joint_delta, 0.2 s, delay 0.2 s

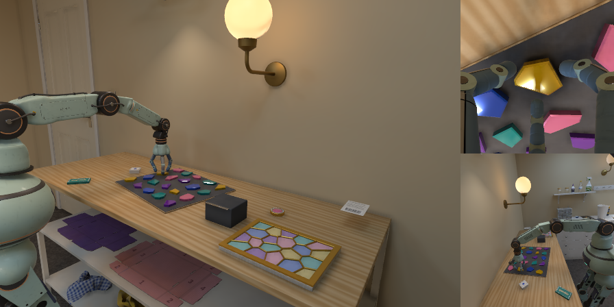R joints -3 74 39 0 63 68, 691 42 33, 0 0 -100, 43 -90 0, 58, tips 0 -36 147, 32 19 147, -32 19 147. Torso joints 321. Base. Camera -321 -1142 493, 79 57 -23, 59 -81 2

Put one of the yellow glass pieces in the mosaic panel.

R500512493500495500485t500508500i494496500m506496500 B500500500
